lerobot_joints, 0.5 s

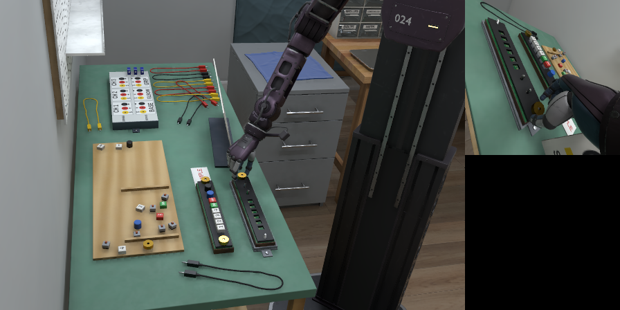R joints -39 29 -2 75 -66 -2 105, 153 -361 43, 1 0 -100, 98 -21 1, 20, tips 12 17 104, 12 62 106, 5 36 62, -8 34 55, -18 32 50. Torso joints 910. Base. Camera 1223 225 896, -73 -42 -54, -54 84 7
{"j1.pos": -39.4, "j2.pos": 29.1, "j3.pos": -1.9, "j4.pos": 75.2, "j5.pos": -66.3, "j6.pos": -2.0, "j7.pos": 104.6, "grip.pos": 25, "thumb_x.pos": 12.3, "thumb_y.pos": 16.5, "thumb_z.pos": 104.3, "index_x.pos": 12.4, "index_y.pos": 62.1, "index_z.pos": 105.6, "middle_x.pos": 5.2, "middle_y.pos": 36.2, "middle_z.pos": 62.1, "ring_x.pos": -8.0, "ring_y.pos": 33.8, "ring_z.pos": 55.2, "little_x.pos": -17.9, "little_y.pos": 32.4, "little_z.pos": 49.8, "t1.pos": 909.5, "forward.pos": 0.0, "left.pos": 0.0, "turn_left.pos": 0.0}

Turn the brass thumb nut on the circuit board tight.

{"j1.pos": -39.4, "j2.pos": 25.2, "j3.pos": 5.8, "j4.pos": 74.0, "j5.pos": -77.4, "j6.pos": 7.7, "j7.pos": 105.5, "grip.pos": 25, "thumb_x.pos": 11.9, "thumb_y.pos": 16.0, "thumb_z.pos": 104.3, "index_x.pos": 12.3, "index_y.pos": 62.7, "index_z.pos": 105.5, "middle_x.pos": 5.1, "middle_y.pos": 36.3, "middle_z.pos": 62.3, "ring_x.pos": -8.0, "ring_y.pos": 34.0, "ring_z.pos": 54.6, "little_x.pos": -17.6, "little_y.pos": 32.5, "little_z.pos": 49.2, "t1.pos": 908.8, "forward.pos": 0.0, "left.pos": 0.0, "turn_left.pos": 0.0}
